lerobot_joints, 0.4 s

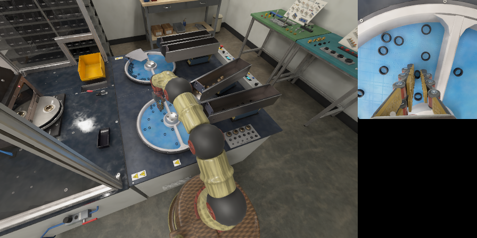R joints -4 52 22 53 0 54 -8, 792 57 20, -1 0 -100, 21 -98 0, 13. Torso joints 263. Base. Camera 50 168 902, 54 -20 -82, -33 -94 0
{"j1.pos": -4.3, "j2.pos": 51.6, "j3.pos": 22.0, "j4.pos": 52.6, "j5.pos": -0.2, "j6.pos": 53.9, "j7.pos": -7.5, "grip.pos": 10, "t1.pos": 262.7, "forward.pos": 0.0, "left.pos": 0.0, "turn_left.pos": 0.0}

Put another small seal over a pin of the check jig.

{"j1.pos": -4.2, "j2.pos": 49.1, "j3.pos": 21.9, "j4.pos": 54.0, "j5.pos": -0.2, "j6.pos": 55.0, "j7.pos": -7.5, "grip.pos": 9, "t1.pos": 262.7, "forward.pos": -0.1, "left.pos": 0.1, "turn_left.pos": 0.0}
